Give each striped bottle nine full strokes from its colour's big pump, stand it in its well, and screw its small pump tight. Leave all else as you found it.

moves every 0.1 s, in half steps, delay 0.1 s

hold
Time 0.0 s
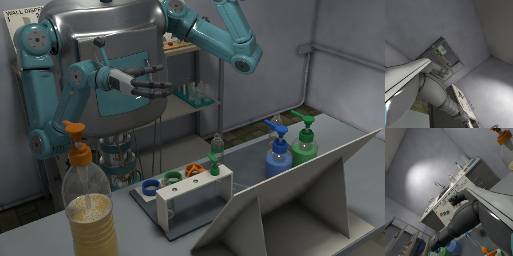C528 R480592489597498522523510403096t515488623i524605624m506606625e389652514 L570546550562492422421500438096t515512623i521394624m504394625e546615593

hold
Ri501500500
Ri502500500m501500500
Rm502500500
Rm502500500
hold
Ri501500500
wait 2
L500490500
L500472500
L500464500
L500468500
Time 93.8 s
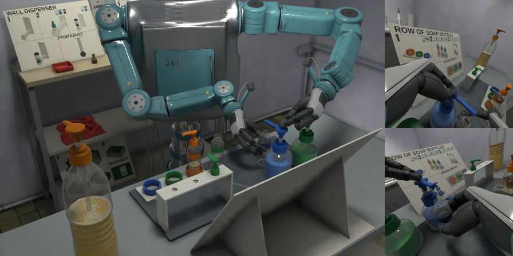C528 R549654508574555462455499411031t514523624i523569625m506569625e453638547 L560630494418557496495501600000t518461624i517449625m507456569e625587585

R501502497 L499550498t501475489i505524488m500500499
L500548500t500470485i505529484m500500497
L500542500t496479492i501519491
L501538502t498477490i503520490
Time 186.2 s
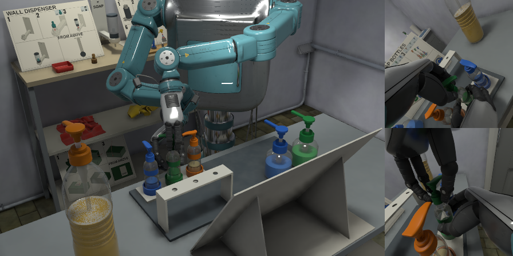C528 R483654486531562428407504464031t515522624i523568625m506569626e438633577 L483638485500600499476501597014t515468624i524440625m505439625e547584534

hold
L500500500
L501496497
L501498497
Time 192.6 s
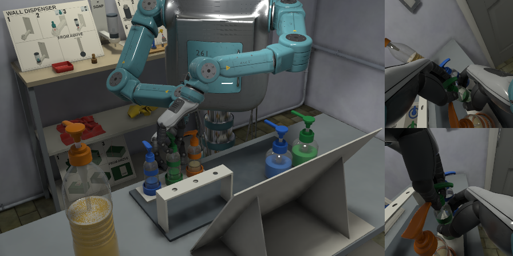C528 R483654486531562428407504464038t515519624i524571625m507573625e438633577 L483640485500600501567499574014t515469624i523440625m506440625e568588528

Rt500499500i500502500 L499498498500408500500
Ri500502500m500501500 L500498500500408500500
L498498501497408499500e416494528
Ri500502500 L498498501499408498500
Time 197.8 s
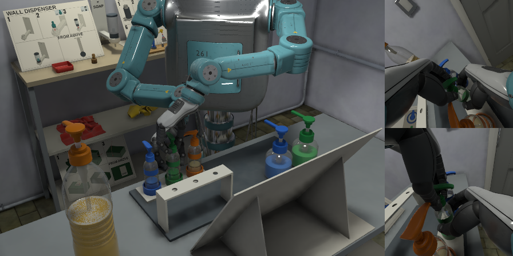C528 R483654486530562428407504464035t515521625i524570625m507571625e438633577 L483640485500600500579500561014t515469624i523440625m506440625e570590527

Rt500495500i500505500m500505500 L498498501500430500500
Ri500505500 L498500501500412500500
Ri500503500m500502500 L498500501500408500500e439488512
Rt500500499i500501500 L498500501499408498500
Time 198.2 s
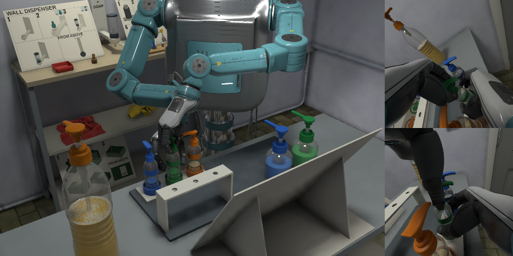C528 R483654486530562428407504464044t515517625i524575625m507576625e438633577 L483640485499600500539500592014t514469624i523440625m506440625e562589529

Rt500501500 L498498501499408498500
L498500501500408500500
Rt500502500i500498500m500498500 L500500500500412500500
Rt500505500i500495500m500496500 L499500503499444498500
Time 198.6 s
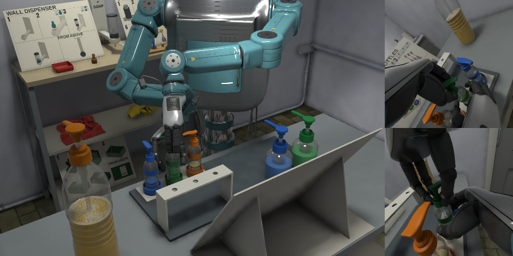C528 R483654486530562428407504464043t515517624i524575625m507576625e438632577 L483640485499600500473500596014t514469624i523440625m506440625e543589536

Rt500505500m500496500 L500502504
Rt500505500i500495500m500496500 L501502502500500500500
Rt500499500i500495500m500496500 L500504500500510500500
Rm500501500 L498502501500538500500e545496474
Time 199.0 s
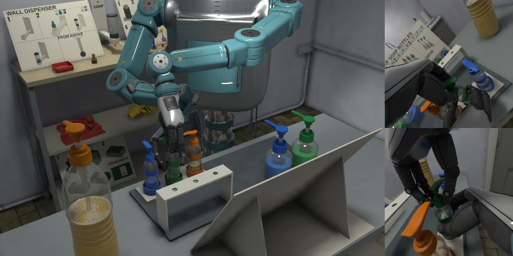C528 R483654486531562428407504464035t515521625i524570625m507572625e438632577 L483640485500600500458500591014t514469624i523440625m506440625e541589538

Rt501510498i499497499m500497499 L500502500502570499500
Rt502523495i499493498m499492498 L503502501502588499500
Rt503533490i498488496m499486495 L502502499500592500500
Rt503530490i498487496 L500502500501592502500e582500476
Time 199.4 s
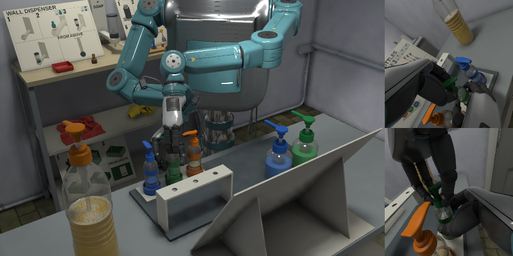C528 R483654486531562428407504464032t515523624i524569625m506571625e438632577 L483640485501600500509500600014t515469624i523440625m506440625e558589530

Rt503530490i498485496m500485495 L500502500503592501500
L502502499502592499500
Rt502524493i499488497m500488496 L502500499500588500500
Rt501509498i499496499m499495499 L501500497501556502500
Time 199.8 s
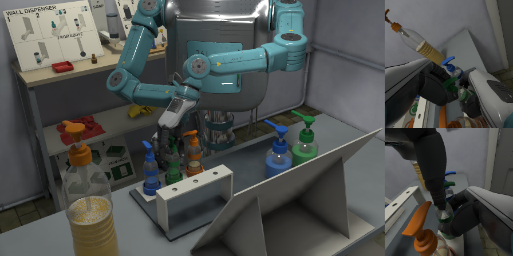C528 R483654486531562428407504464031t515523624i524568625m507571625e438633577 L483640486501600500570500572014t515469624i523440625m506440625e569590528

Rt500500499i500501500m499500500
Rt500499500i500502500m500501500 L502498499500500500500
Rt500499500i500502500m500502500 L502498499500492500500
Rt500499500i500502500m500503500 L502498499500462500500
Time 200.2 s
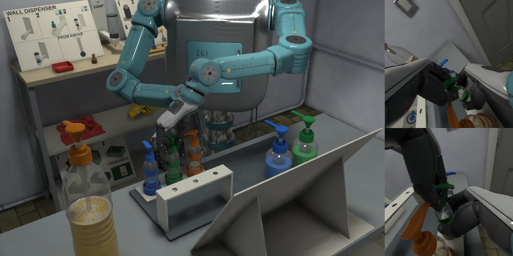C528 R483654486530562427407504464036t515520624i524570625m506572625e438633577 L483640485500600500580500560014t515469624i523440625m506440625e570590527

Rt500498500i500504500m500504500 L500498500500428500500
Ri500503500m500502500 L498498501500412500500e458484505
L498500501500408500500
L497500499500408500500
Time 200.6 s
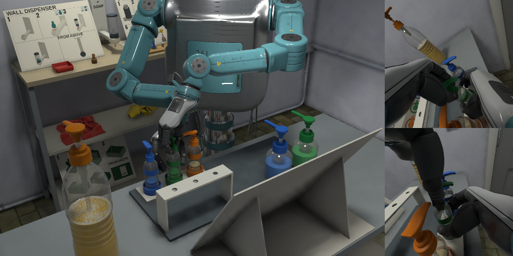C528 R483654486530562428407504464041t514518624i524574625m506575625e438633577 L483640485500600500539500592014t515469624i523440625m506440625e562588529

L498500501500408500500
Ri500501500 L498498501499408498500
Rt501503500i500498500m500498500 L498500501499412498500
Rt501506500i500495500m500495500 L499500503499444498500
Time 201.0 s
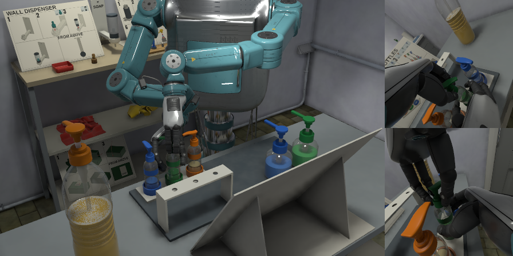C528 R483654486530562428407504464041t514518624i524574625m506575625e438633577 L483640485500600500472500596014t515469624i523440625m506440625e543589536

L500502504e477492516
Rt500499500i500495500m500495500 L503502501500500500500
Rt500501500i500499500m501500500 L500502500500510500500
Rt501511498i499496499m500496499 L498504501500538500500
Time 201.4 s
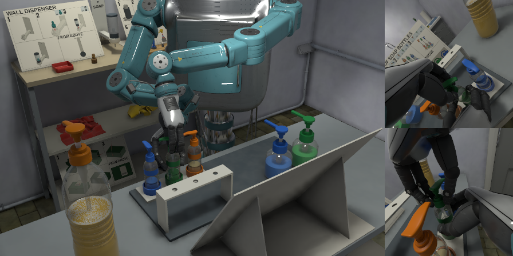C528 R483654486530562428407504464035t515520624i524570625m506571625e438633577 L483640485500600500458500591014t515469624i523440625m506440625e541588537

Rt502524494i499491498m500492497 L498502501500572500500
Rt503531490i498486496m499486495 L502502499502588499500
Rt503529491 L502502499502592499500e587500469
Rt503529491i498485496m499485495 L500502500501592502500
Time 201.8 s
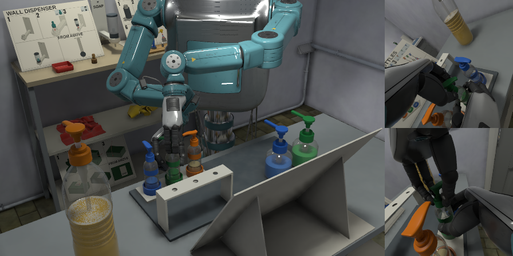C528 R483654486531562428407504464031t515524624i524569625m506571625e438633577 L483640485501600500509500600014t515469624i523440625m506440625e558588530

L503502501501592502500
Rt503529490 L504502498502592499500
Rt503524493i499489497m500489496 L501502497500588500500
Rt501510498i500496499m500496499 L501500497501556502500e517504498
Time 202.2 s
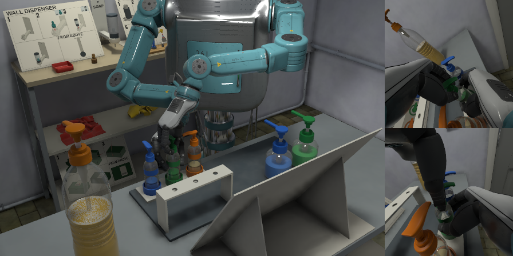C528 R483654486530562428407504464030t515523624i524568625m506570625e438633577 L483640485501600500570499572014t515469624i523440625m506440625e569590527

Rt500499500i500501500m500501500
Ri500501500 L502498499500500500500
Rt500499500i499502500m500502500 L500498500500492500500
Rt500499500i500502500m500503500 L500498500500462500500
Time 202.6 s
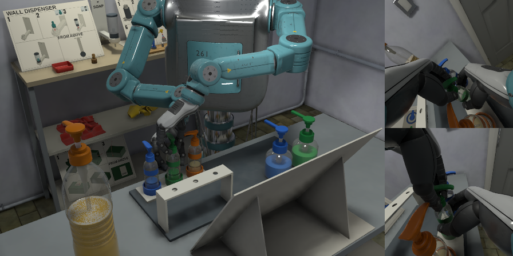C528 R483654486530562427407504464035t515521625i524570625m506571625e438633577 L483640485500600500580500560014t515469624i523440625m506440625e570590527

Rt500496500i500505500m500505500 L500498500500428500500
Ri500505500 L498498501500412500500
Rm500502500 L497498499500408500500e442490513
L497500499500408500500
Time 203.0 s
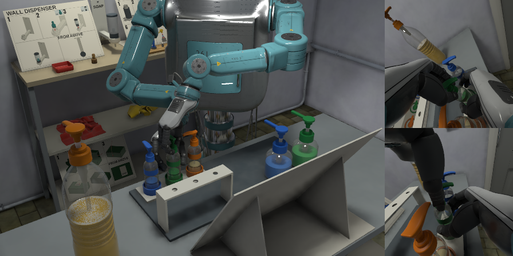C528 R483654486530562428407504464043t515517625i524575625m506576625e438633577 L483640485500600501539499592014t515469624i523440625m506440625e562588529

R500500500t500501500 L498500501499408498500
L499500503499408498500
Rt500504500i500498500m500498500 L498500501499412498500
Rt500506500i500495500m500495500 L501500502499444498500
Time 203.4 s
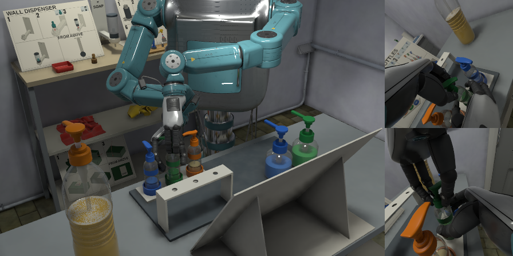C528 R483654486530562428407504464043t515518625i524576625m506576625e438633577 L483640485500600500473500596014t515469624i523440625m506440625e543588536

hold
Rt500501500i500495500m500496500 L501502502500500500500
Rt500499500i500495500m500496500 L500504500500510500500
Ri500495500m501500500 L498502501500538500500e547494473
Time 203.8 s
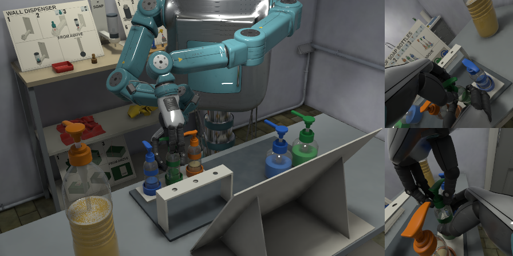C528 R483654486530562428407504464036t515520625i524570625m506572625e438633577 L483640485500600500458500591014t515469624i523440625m506440625e541589538

Rt501505499i500499500m500499500 L500502500500570500500
Rt501518496i499495498m500495498 L502502499500588500500
Rt502529492i499490497m499488496 L500502500503592501500
Rt503531491i498486496m500486495 L501502502503592501500e578500478
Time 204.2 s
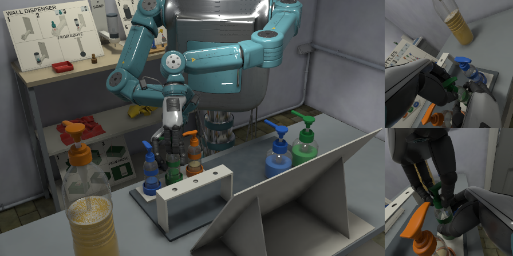C528 R483654486531562428407504464033t515522624i524569625m506571625e438633577 L483641485500600499509501600014t515469624i523440625m506440625e558588530

Rt503530491i498485496m500485495 L500502500500592500500
L502502499500592500500
L502502499501588502500t504471488i498514495
L501502497501558502500
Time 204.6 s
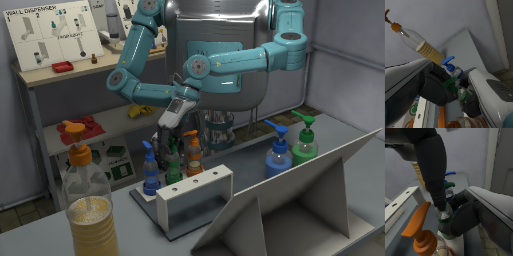C528 R483654486531562428407504464031t514523624i523568625m507570625e438632577 L483641486501600500570500572014t515469624i523440625m506440625e569590528

hold
hold
L502500499500500500500
hold
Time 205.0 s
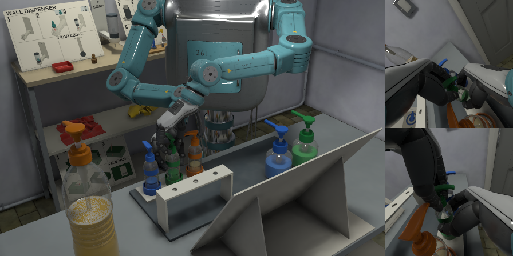C528 R483654486531562428407504464031t515523624i523568625m507570625e438632577 L483641485500600500581500559014t516469624i523440625m506440625e570590528

hold
Rt503528491i499487496m499487495
Rt501514497i499494499m500493498
Rt500499500i499500500m501500500 L500500500502496499500
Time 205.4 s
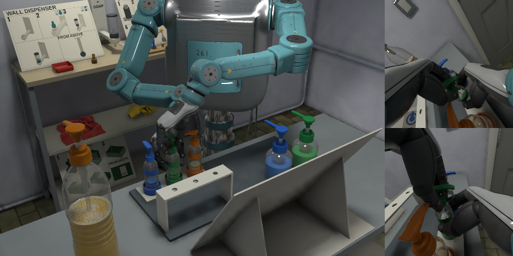C528 R483654486531562428407504464031t515523624i524568625m506570625e438632577 L483641485500600499581501559014t516469624i523440625m506440625e570590528

Ri500501500m500501500 L500498500
Rt500499500i500502500m500502500 L500498500500488500500
Rt500499500i500502500m500502500 L500498500500454500500e489504501
Rt500498500i500503500m500503500 L500500500500418500500
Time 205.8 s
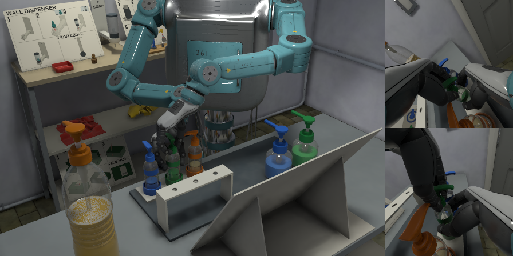C528 R483654486531562428407504464036t514520625i523570625m507572625e438632577 L483641485500600500575500566014t516469624i523440625m506439625e569590528

Rt500496500i500505500m500503500 L496500502500402500500
Rt501497500 L498498501499396498500
Rt501499500 L498498501499396498500e409486524
L498498501499400498500
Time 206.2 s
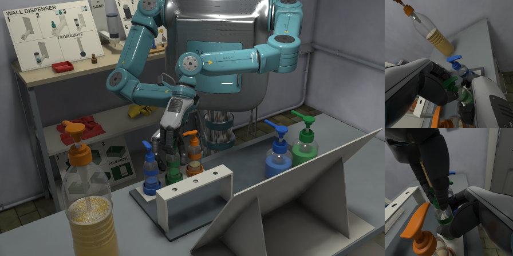C528 R483654486530562428407504464043t515517625i523575625m507575625e438633577 L483641485500600501513499599014t516469624i523440625m506440625e555589531

Rt500501500 L498498501499414498500
Rm500501500 L499498503500432500500
L499500503500442500500
Rt500506500i500495500m500495500 L499502503499454498500
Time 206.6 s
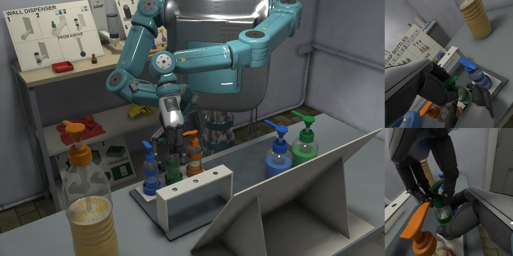C528 R483654486530562428407504464043t515517625i523575625m507576625e438633577 L483640485500600501455499590014t516469624i523440625m506440625e537589540

hold
Ri500495500 L500502500500498500500
Rt500500499i500495500m500495500 L502502499500504500500t502472489i498516494
Rt500499500i500495500m499500500 L500502500500516500500
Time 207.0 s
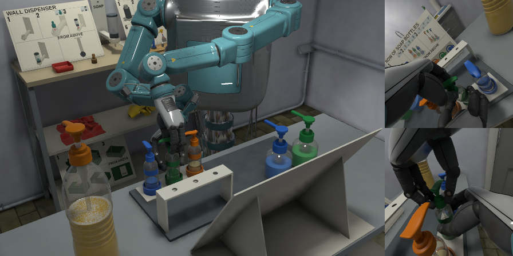C528 R483654486531562428407504464035t515521625i523571626m507572626e438633577 L483641485500600500443500582014t516469624i523440625m506440625e532588543

Rt500502500i500499500m499499500 L498502501500542500500e563500456
Rt501514498i500496499m499496498 L500502500500560500500
Rt502525493i499491497m500489496 L503502501501566502500
Rt503532490i498486496m500486495 L500504500501568502500
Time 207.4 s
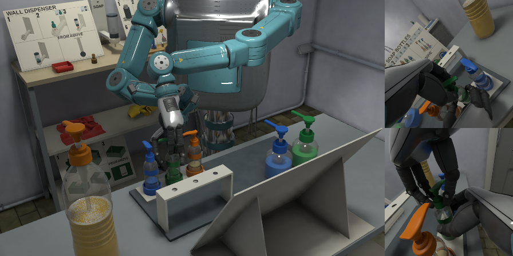C528 R483654486530562428407504464033t515522625i524569626m506571625e438632577 L483641485501600499473501596014t515469624i524440625m506440625e547589534

Ri498486496 L500504500503570501500
Rt502530490i498485496m499485495 L500504500502570499500e565500477
R500502500 L500506500500570500500
L500506500501572502500
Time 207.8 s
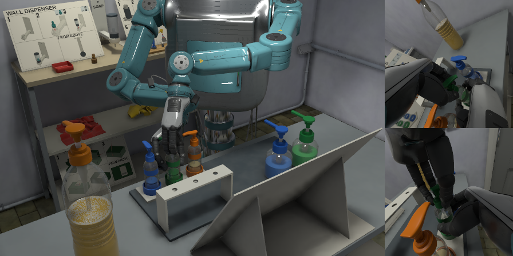C528 R483654486530562427407504465031t516523624i523569625m506570625e438633577 L483641485501600499524501597014t518469624i524440625m506441625e562589529

L500506500503572501500t498471488m500511495
L500508500503568501500
L498508501502546499500t493472488
R502502499 L500506500500520500500
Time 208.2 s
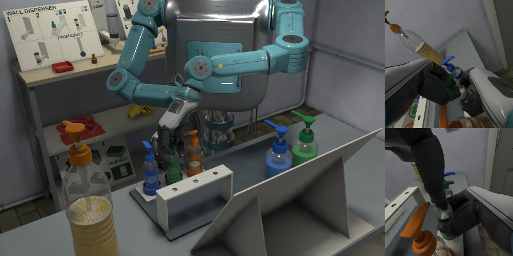C528 R483654486530562427406504465031t517523625i523568625m505569624e438633577 L483641485500600499567501574013t524469624i524439626m506443624e569591528

Lt490472488i497518493m500508496
Rt499530490m500487497
Rt499526492i499488497m500489497 Lt490472489
Rt499511498i500495499m500495499 L498506501503502501500
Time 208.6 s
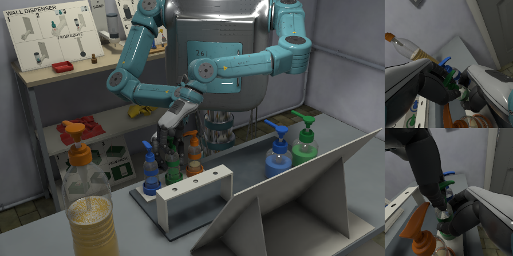C528 R483654486530562427406504465031t517523624i523568625m505569624e438633577 L483641485500600499570501571013t522468624i525438626m505443624e570591528

Rt500499500i500501500m500500499 L500504500502504499500t489473489
R500502500t500499500m500501500 L500502500502506499500
Rt499498500i500502500m500502500 L501500497e499492498
Rt499499500i500502500m500502501 L501500497502478499500i496515494m500513494
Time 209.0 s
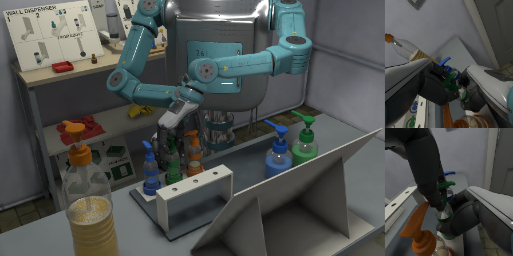C528 R483655486530562428407504465035t518520625i523570625m505570624e438633577 L483641485499600499572501569013t511468624i525441625m506439626e570590527

R497498499t499496499i500505500m500505500 L502500499502450499500t503477492i497511496m500513495
Rt499492499i500510500m500510500 L498498501500458500500t505491498i499503499m500506498
R498498501t498492499m501508500 L500498500500482500500t506501501i501497501m500501500
Rt498495500m501505501 L502496499t505501501i501497501m499500500
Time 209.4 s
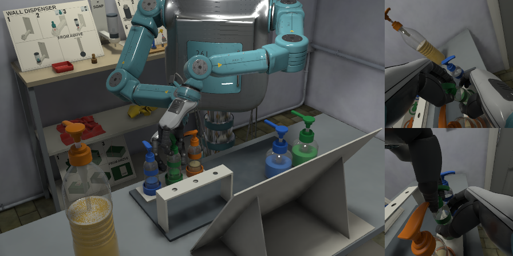C528 R482654486531562428407504464048t517514624i523577626m505577624e438633577 L483641485500600500553500585013t506469623i524443625m506437626e567590528

Rt499500500 L500496500t503501500i501497500m499499500
R498500501 L498494501t501501500i500497500m500498500
L498494501t501503499i500495499m500495499
L500496500t503509500i500489500m500490499
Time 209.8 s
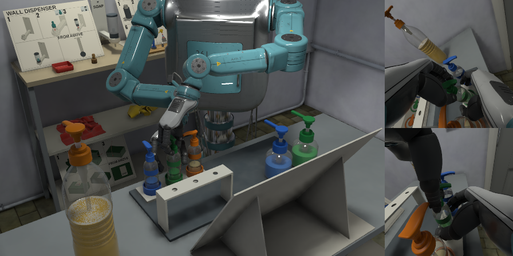C528 R482654486530562428407504464053t515512624i523580625m506580625e437633577 L483640485500600500553500585019t510471624i525438625m506435626e567589528

Lt504510500i499488500m500490499
Lm501494500
Lt502503500
R501498502 L500498500t502501500
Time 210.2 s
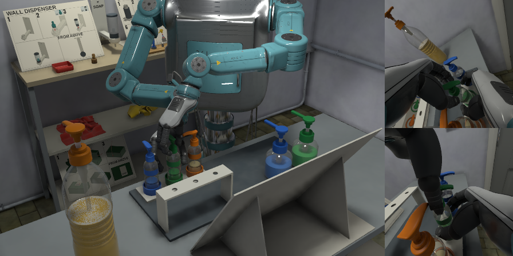C528 R482654486531562428407504464053t515513624i523580625m506580625e437633577 L483639485500600500553500585039t514481624i524426625m506426625e567589528

R494486514 L500478500
R486472531 L500450500
R483462542 L500430500
R482456545 L500422500e497454499
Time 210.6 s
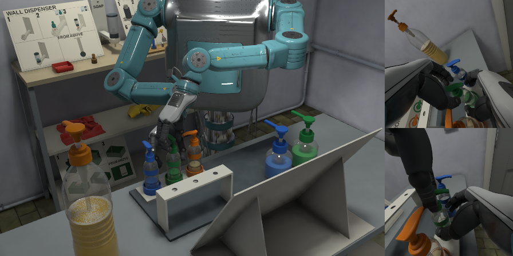C528 R481650491531562427407504464052t515513624i523580625m506580625e433633580 L483632485500600500553500585040t515481624i524426625m507426625e567585527

R483456539 L500426500
R487460533e479488503 L500434500
R490466525e484488499 L500450500
R493472517 L500460500
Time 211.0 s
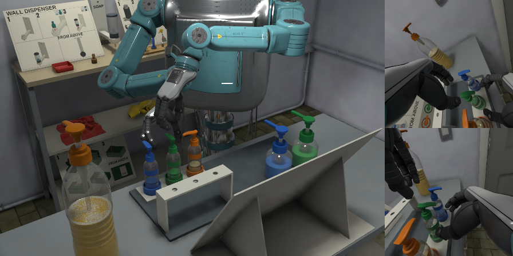C528 R477641499531562427407504464052t515513624i523580625m506580625e428631581 L484617485500600500553500585040t515481624i524426625m507426625e566577528

R496484511 L500478500
L500490500
R500500500
hold
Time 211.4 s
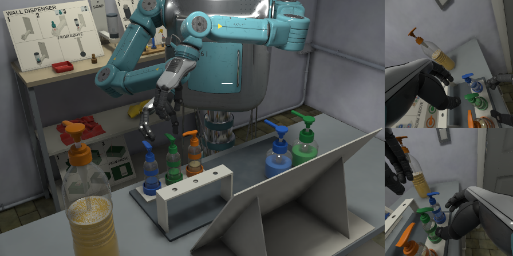C528 R476638501531562427407504464052t515513624i523580625m506580625e427631581 L483613485500600500553500585040t515481624i524426625m507426625e566575528

hold
hold
hold
hold
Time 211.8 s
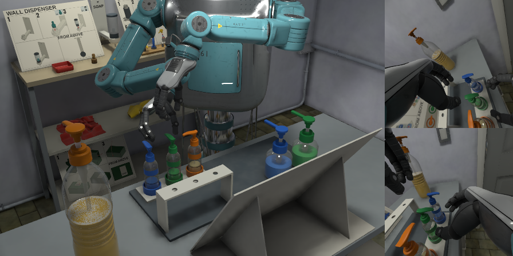C528 R476638501531562428407504464052t515513624i523580625m506580625e427631581 L483613485500600500553500585040t515481624i524426625m507426625e566575528

hold
hold
hold
hold
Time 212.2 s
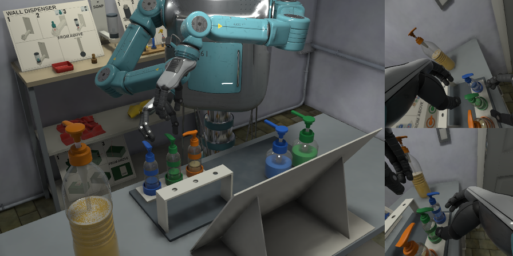C528 R476638501531562428407504464052t515513624i523580625m506580625e427631581 L484613485500600500553500585040t515481624i524426625m507426625e566575528

hold
hold
hold
hold
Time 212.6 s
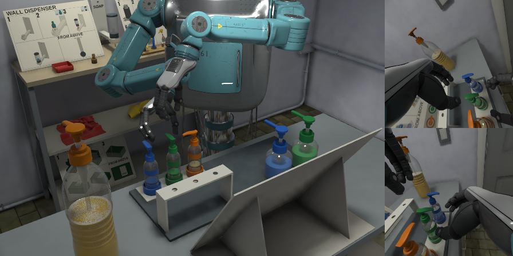C528 R476638501531562428407504464052t515513624i523580625m506580625e427631581 L484613485500600500553500585040t515481624i524426625m507426625e566575528

hold
hold
hold
hold
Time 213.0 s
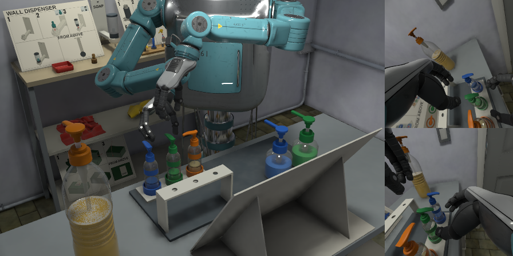C528 R476638501531562428407504464052t515513624i523580625m506580625e427631581 L484613485500600500553500585040t515481624i524426625m507426625e566575528

done
